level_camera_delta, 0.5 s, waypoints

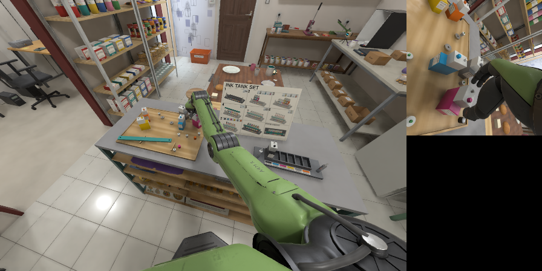R -49 538 656, 26 92 28, -73 0 68, 58, tips 15 10 124, 24 83 125, 6 84 125, -10 41 66. Base. Camera 643, 0 75 66, 100 0 0

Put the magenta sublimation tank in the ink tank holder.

R500518500500500500488t500509500i500492500m500492500r500500500
